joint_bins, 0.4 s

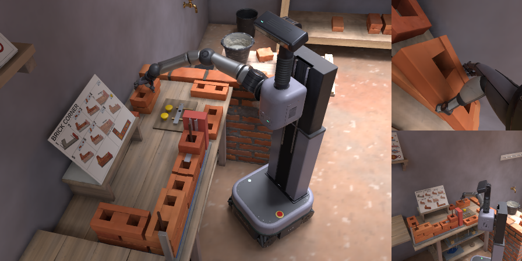R joints 124 70 24 51 -88 -42 29, 456 -672 94, -15 -14 -98, 69 -72 0, 81, tips 15 -10 102, 18 100 96, 3 100 98, -10 100 95. Torso joints 678. Base. Camera 920 844 1344, -31 -62 -72, -86 51 -7

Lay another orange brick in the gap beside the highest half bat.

174 135 138 146 98 84 126 255 125 129 127 128 128 128 128 128 128 129 127 129 129 128 128 128
